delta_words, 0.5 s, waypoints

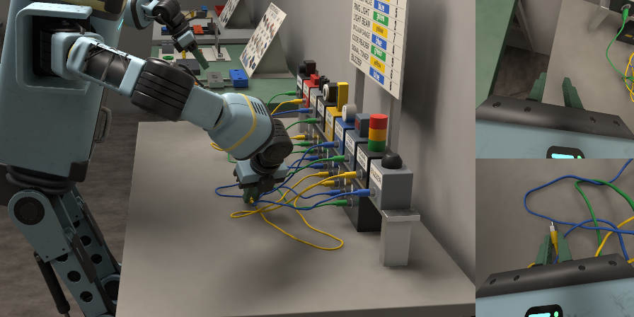R 32 628 1500, -21 83 51, 92 0 39, 13. L -107 455 2195, 56 83 6, 11 0 -99, 33. Base. Camera 649, 0 33 94, 100 0 0

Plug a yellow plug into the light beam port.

R right 15 up 92 near 10 cw 12 close 13 L up 1 near 1 tipaway 0 B500500500
